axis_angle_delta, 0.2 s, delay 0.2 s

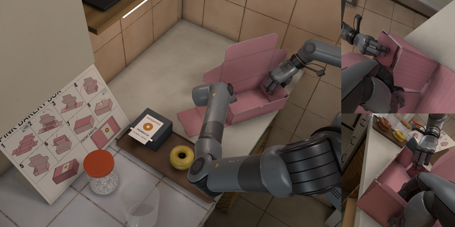R 532 -226 941, 12 6 -99, 13 99 7, 21, tips 18 26 123, 25 63 124, 6 63 123, -14 42 53. L 588 -2 945, 50 -20 -84, 27 96 -7, 0, tips 15 -41 122, 24 -55 124, 6 -53 124, -14 -43 57. Base. Camera -93 638 1995, 54 -32 -78, -50 -86 1

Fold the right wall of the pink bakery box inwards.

right position: 0.0 -0.3 0.3; rotation: 0.97 0.24 -0.03 7.3; gripper: 0.6; thumb: 0.0 1.1 -0.2; index: 0.0 -0.1 0.0; middle: 0.0 0.0 0.0; ring: 0.0 0.0 0.4
left position: 0.0 0.0 -1.3; rotation: 0.34 0.93 -0.14 1.6; thumb: 0.6 -2.7 -1.3; index: -0.1 1.6 -0.7; middle: 0.0 1.3 -0.7; ring: 0.0 0.0 0.0
base: 0.0 0.0 0.1
